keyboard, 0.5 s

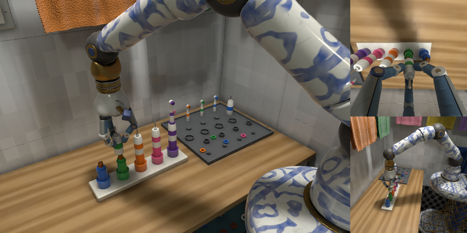R -167 412 600, 1 100 0, -100 1 -8, 19, tips 0 -17 145, 16 9 146, -15 9 145. Base. Camera 567, -1 50 87, 100 2 0

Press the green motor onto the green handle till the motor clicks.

> d1 f21 k1 x15 thumb 0 1 0 index -1 0 0 middle 1 0 0
